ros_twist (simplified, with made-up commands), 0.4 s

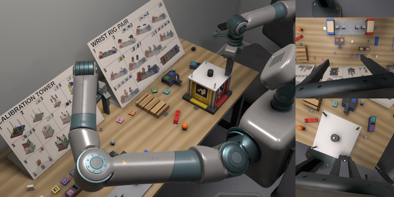R 439 -272 160, 0 0 -100, 38 -93 0, 25. L 541 419 258, 0 0 -100, -29 96 0, 128. Base. Camera -248 848 1275, 53 -46 -71, -68 -73 -3

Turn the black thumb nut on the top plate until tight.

right_twist: {linear: {x: 0.000, y: 0.000, z: 0.000}, angular: {x: 0.00, y: 0.00, z: -2.11}}
right_gripper: {position: 0.013}
left_twist: {linear: {x: 0.000, y: 0.000, z: 0.000}, angular: {x: 0.00, y: 0.00, z: 0.00}}
left_gripper: {position: 0.128}
cmd_vel: {linear: {x: 0.000, y: 0.000}, angular: {z: 0.000}}
